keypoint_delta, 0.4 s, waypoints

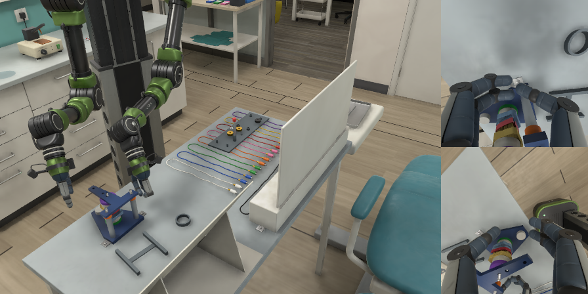R -505 787 924, 0 100 0, -42 0 91, 48, tips 0 -33 145, 12 32 147, -12 32 146. L -282 849 994, 3 100 -5, 55 -6 -83, 2, tips 0 10 130, 12 -12 131, -12 -6 129. Base. Camera 909, -2 55 83, 100 3 0

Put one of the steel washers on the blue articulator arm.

R500500500502500496498500504t500500500i500501500m500500500 L485408475499501505504500497t500496498i500505498m500500500 B500500500
